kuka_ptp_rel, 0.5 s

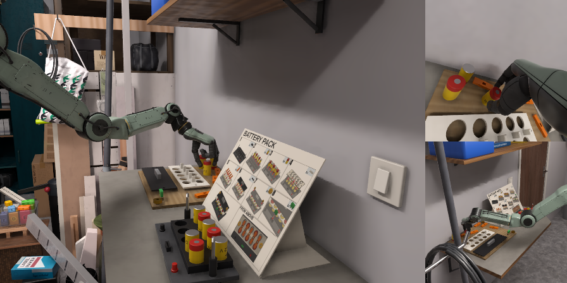R joints 14 44 56 -37 -72 56, 789 -290 65, 5 -13 -99, 38 -91 14, 24, tips 19 27 149, 20 86 150, 8 53 90, -14 48 80. Torso joints 670. Base. Camera -422 -1006 453, 85 49 -20, 50 -87 2

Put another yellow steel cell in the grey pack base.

PTP_REL {A1 0.01, A2 0.01, A3 -0.08, A4 0.00, A5 0.06, A6 0.03}
GRIP(14.6)
SET_thumb({thumb_x 0.1, thumb_y 3.9, thumb_z 0.0})
SET_index({index_x 0.7, index_y -5.4, index_z -0.9})
